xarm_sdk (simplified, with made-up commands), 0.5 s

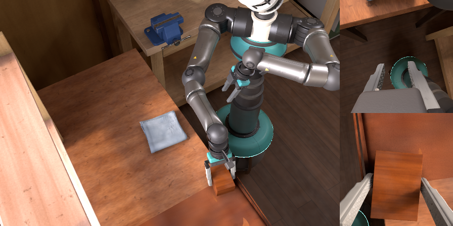R 598 -32 31, 26 17 -95, 53 -85 0, 80. L 299 -76 156, 2 -30 -95, -82 -55 16, 40. Camera 1193 5 1350, -52 -19 -83, -27 96 -5
right.set_servo_cartesian([597.9, -31.6, 31.2, -179.8, -18.2, 32.0])
right.set_gripper_position(846)
left.set_servo_cartesian([298.7, -76.0, 156.1, 170.6, -14.9, -53.7])
left.set_gripper_position(426)

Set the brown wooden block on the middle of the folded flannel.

right.set_servo_cartesian([598.4, -31.9, 30.2, -179.9, -18.2, 32.0])
right.set_gripper_position(633)
left.set_servo_cartesian([298.7, -76.0, 156.2, 170.6, -14.9, -53.7])
